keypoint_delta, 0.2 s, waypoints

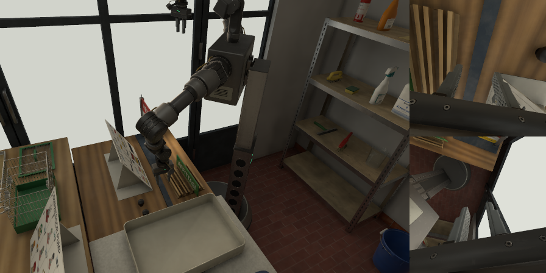R -107 418 1599, 0 100 0, -85 0 53, 29. L -150 1078 1054, 1 100 0, -91 1 -42, 53. Base. Camera 1165, 4 59 81, 100 -7 0

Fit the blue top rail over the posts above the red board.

R501500500 L501540501499500498499501499 B500500500
